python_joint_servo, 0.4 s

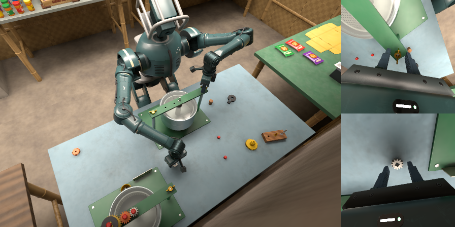R joints 89 31 -103 65 -85 78 29, 580 -227 34, -1 0 -100, 8 -100 0, 50. L joints 118 36 -94 117 -64 92 -60, 349 105 242, 0 0 -100, -64 77 0, 40. Torso joints 255. Base. Camera 839 -469 1061, -45 32 -84, 53 85 5
right.servo_j([1.560, 0.545, -1.792, 1.138, -1.479, 1.365, 0.506])
right.gripper.move(0.050)
left.servo_j([2.064, 0.633, -1.632, 2.044, -1.115, 1.602, -1.046])
left.gripper.move(0.040)
torso.move(0.255)
base.move(0.000, 0.000, 0.000)

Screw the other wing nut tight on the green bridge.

left.servo_j([2.063, 0.612, -1.630, 1.955, -1.113, 1.633, -1.083])
